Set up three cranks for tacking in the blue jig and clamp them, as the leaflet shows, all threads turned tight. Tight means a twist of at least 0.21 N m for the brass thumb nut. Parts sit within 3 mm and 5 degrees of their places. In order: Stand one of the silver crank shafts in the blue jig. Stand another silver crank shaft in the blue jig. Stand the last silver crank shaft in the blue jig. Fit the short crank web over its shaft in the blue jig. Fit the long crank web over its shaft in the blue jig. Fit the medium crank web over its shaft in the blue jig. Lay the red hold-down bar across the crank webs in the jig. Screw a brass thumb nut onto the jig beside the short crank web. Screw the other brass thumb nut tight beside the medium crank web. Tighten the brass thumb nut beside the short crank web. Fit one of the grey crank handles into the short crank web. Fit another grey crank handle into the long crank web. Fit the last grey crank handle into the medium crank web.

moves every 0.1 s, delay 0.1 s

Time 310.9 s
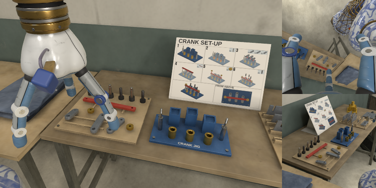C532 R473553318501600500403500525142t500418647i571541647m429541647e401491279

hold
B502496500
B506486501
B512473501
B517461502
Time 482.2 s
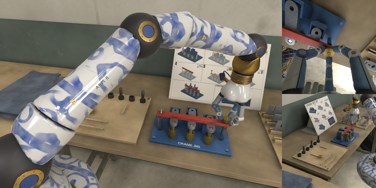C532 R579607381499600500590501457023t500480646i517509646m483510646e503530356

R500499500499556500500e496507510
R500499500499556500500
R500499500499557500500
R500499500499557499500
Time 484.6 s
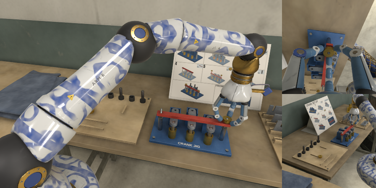C532 R579607381499600500451500413032t500475646i520512647m479512647e500536363

R500499500501443500500t500499501
R499499500501444500500e501495496
R500499500501444500500t500499500
R500500500500444500500i501500500
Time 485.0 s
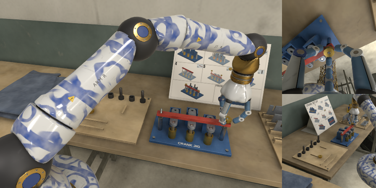C532 R579607381499600500532501405035t500474647i522513647m478513647e501533360

R500500500500443500500
R500500500501443500500
R500499500501444500500
R499500500501444500500
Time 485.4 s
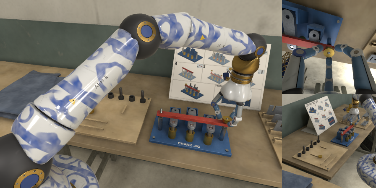C532 R579607381500600500592500461036t500474646i523513647m478513647e502531357

R500500500500444500500
R500500500500444500500
R500500500501444501500
R500500500501443501500
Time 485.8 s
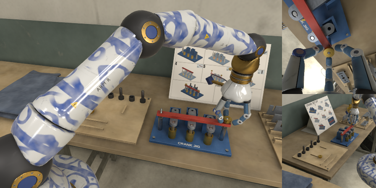C532 R579607381500600500591500542036t500474646i523513647m478513647e504528353

R500499500501443500500e502498494
R500499500500444500500
R499500500500444500500
R500500500501444500500
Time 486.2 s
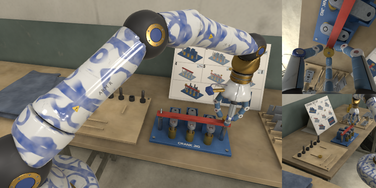C532 R579607381499600500530500596036t500474646i523513647m478513647e506528350

R500500500501444500500
R500500500500443500500
R500500500500443500500
R500499500501444501500
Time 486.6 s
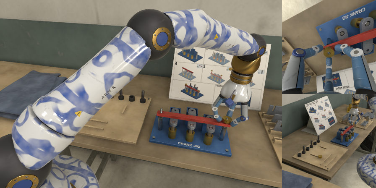C532 R579607381500600500448500586036t500474646i523513647m478513647e508527346

R500499500501444501500
R500500500501444500500
R499500500501444500500
R499499500501444500500
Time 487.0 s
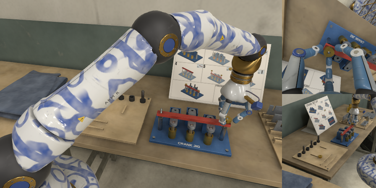C532 R579607381499600500402499519036t500474646i523513647m478513647e510527342

R500500500501447500500
R500500500500467500500
R500500500500488500500
hold
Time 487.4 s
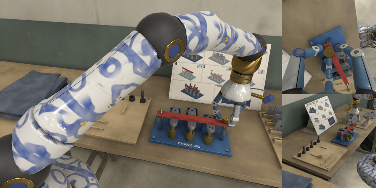C532 R579607381499600500408499460036t500474646i523513647m478513647e512527339

hold
hold
hold
hold
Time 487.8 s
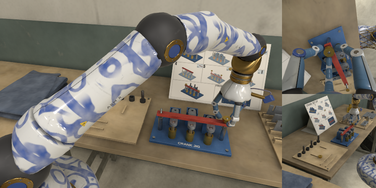C532 R579607381499600500409499460036t500474646i523513647m478513647e512527339

hold
hold
hold
Rt500504500i495498500m504498500
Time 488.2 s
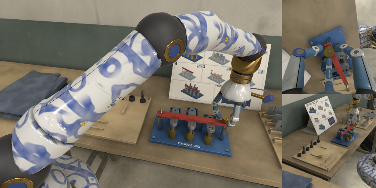C532 R579607381499600500408499460036t500474646i523513647m478513647e512527339

R501499499t500505500i495497500m505497500
Ri495497500m505497500
Rt500505500i496498499
R500500500500501500500t500503499i495497497m506497497
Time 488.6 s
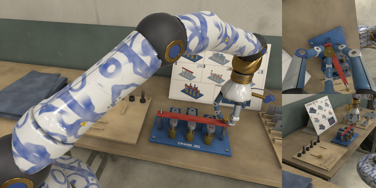C532 R579607381499600500408499460027t500478647i519511647m481511647e512527339

R500500500500505500500t500507497i489494494m512493494
R500500500500523500500t500508496i488493494m513493493
R500500500499543499500m511493494
R500499500499552500500t500508496i487493494m513492493e494499512
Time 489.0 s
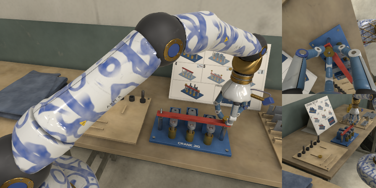C532 R579607381499600500402499482024t500480646i518510646m483511646e512527339

R500499500499554500500t500510495i484492492m514490492
R500499500499555500500t500512494i482492490m516489490
R500499500499555499500t500513494i481491490m517489490
R500499500499555499500
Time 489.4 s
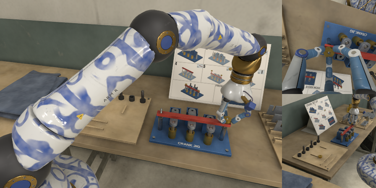C532 R579607381499600500419499559023t500480646i517509646m483510646e509527344

R500499499500555500500
R500499499500555500500
R500499500499555500500
R500499500499555500500
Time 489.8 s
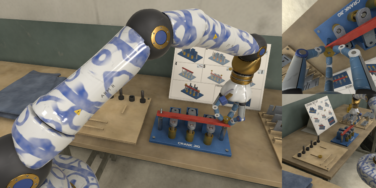C532 R579607381499600500487500599023t500480646i517509646m483510646e507527347

R500499500499554500500
R500499499499554500500
R500499499499555500500
R500499499500555500500
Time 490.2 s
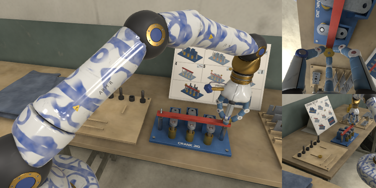C532 R579607381499600500563501578023t500480646i518509646m483510646e506528351

R500499500500555500500
R500499500499555500500
R500499500499555500500i481492490m516488491
R500499499499555500500e495505511
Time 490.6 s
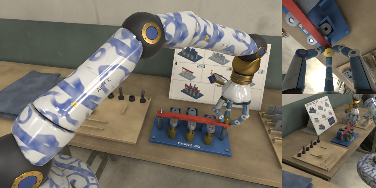C532 R579607381499600500600501507023t500480646i517509646m483510646e504529354

R500499499499554500500
R500499500499554500500
R500499499499555500500
R500499500499555499500
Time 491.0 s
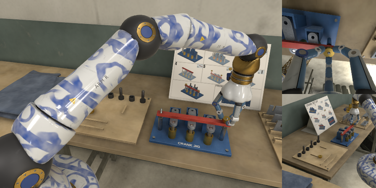C532 R579608381499600500574501433023t500480646i517510646m483509646e503531358

R500499500499555499500
R500499499499555500500
R500499499500555500500
R500499500500555500500i483492491m518490490
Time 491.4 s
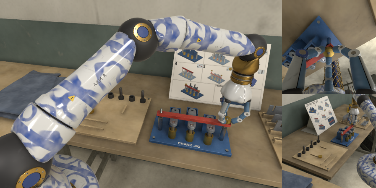C532 R579608381499600500502500400023t500480646i516510646m482509646e501533361

R500499500499554500500
R500499500499554500500e498508508
R500499500499551500500
R500499500499533500500
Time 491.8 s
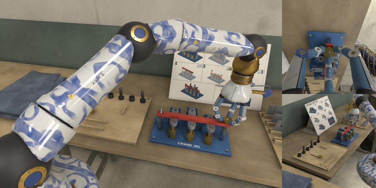C532 R579608381499600500429500429023t500480646i516510646m482509646e500536363

hold
Rt500511495i486492493m515491492
Rt500508496i489494495m513493494
hold
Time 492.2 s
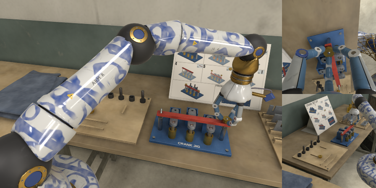C532 R579608381499600500417499444024t500480646i517510646m482510646e500537365

Ri488494494
hold
R501498499
hold
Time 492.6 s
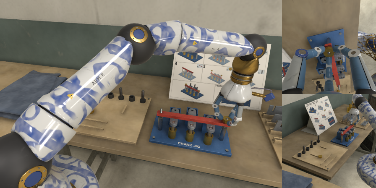C532 R579608381499600500417499444024t500480646i517510646m482510647e500537365

Rt500509496i487493494m514492493
Rt500511495i486492492m516491491
Rt500512494i484491491m518490489
Rt500513494i483490491m519489489
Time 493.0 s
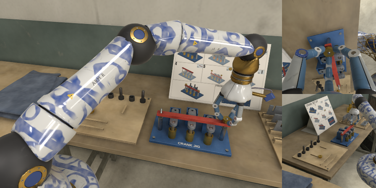C532 R579608381499600500417499444024t500480645i517510646m482510647e500537364

Rt500506497i491495496m510494495
Rt500499500i500500501m500500501
Rt500499500i501501500m499501500
Rt500498500i501501500m499501500
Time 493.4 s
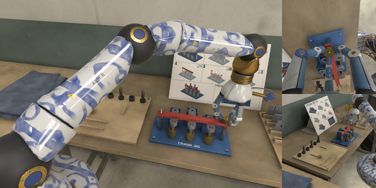C532 R579607381499600500417499444026t500479646i517511647m481511647e500537364

R500500500t500498500i502501499m499501499
Rt500497500i503501499m499501499
Rt500496500i506503500m495503499
Rt500496501m496502500
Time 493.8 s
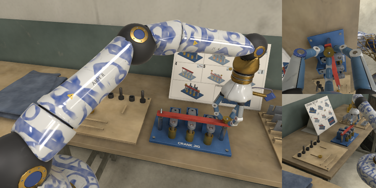C532 R579607381499600500417499444031t500476646i520512646m479512647e500537364

hold
Rt500498501m500501500
Ri501500500
hold
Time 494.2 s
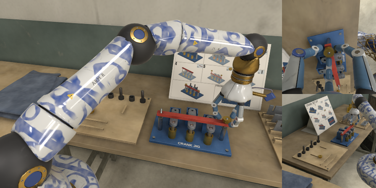C532 R579607381499600500417499444039t500473647i524514646m476514647e500537364

R499500500
hold
R500500500
hold
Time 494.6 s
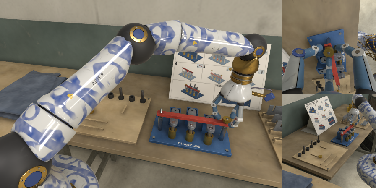C532 R579607381499600500417499444040t500472647i524514647m476514647e500537364

hold
hold
hold
hold
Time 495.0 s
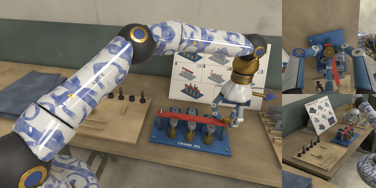C532 R579607381499600500417499444040t500472647i524514647m476514647e500537364

hold
R500491500t500497500i503501500m497501500
R498482501t500495500i504502500m495502500
R488478504501495500500t500495500i504502500
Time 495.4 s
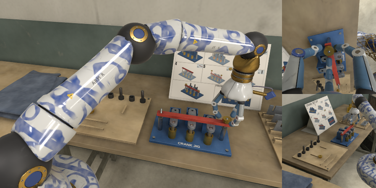C532 R579605381499600500417499444042t500471647i526514647m475515647e500537364

R475480509501488500500
R463486513500475500500
R457492514500463500500
R458496514500457500500e464475504
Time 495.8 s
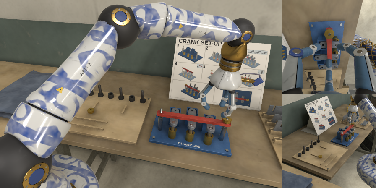C532 R567598384500600500435500424050t500467647i529516647m471516647e491527365

R462498513500456500500
R465500512500455501500
R467500511500456501500
R469499510500456500500
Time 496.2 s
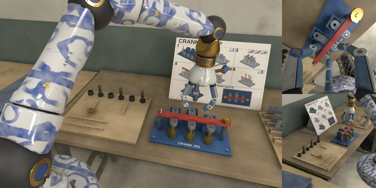C532 R551597389499600501495501400050t500467647i529516647m471516647e477517365

R469499510500456500500
R471499510500456501500
R472500510500456501500
R473500510500456500500
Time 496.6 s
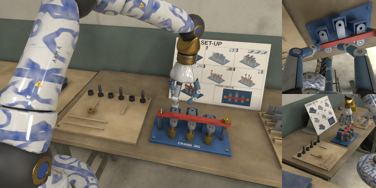C532 R538597393500600500557500418050t500467647i529516647m471516647e469509360

R473499509500456500500
R474499509500456501500
R475499509501456501500
R475499509501456501500
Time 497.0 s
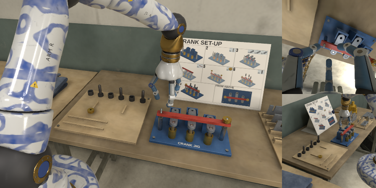C532 R526597397500600500596500471050t500467647i529516647m471516647e465504354

R475500508500456501500
R475500508500457501500
R475499509501457500500
R475499508501456500500
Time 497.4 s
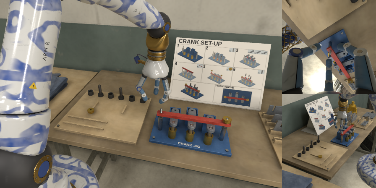C532 R515597400499600500594500535050t500467647i529516647m471516647e462500349

R475500508500456501500
R476500509500456501500
R476500509500456500500
R475499508500456500500
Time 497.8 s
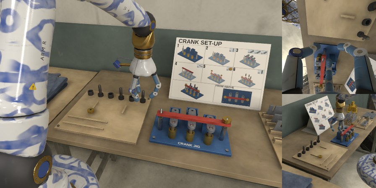C532 R504597404500600500553500585050t500467647i529516647m471516647e461498346

R474499508500456501500
R475500509500456501500
R475500509501456501500
R474499509501457501500
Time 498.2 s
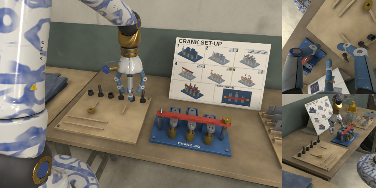C532 R493597407500600500489500599050t500467647i529516647m471516647e459497343

R473499509500457500500
R473500509500456500500
R472500510500456501500e494499501
R472500510501456501500
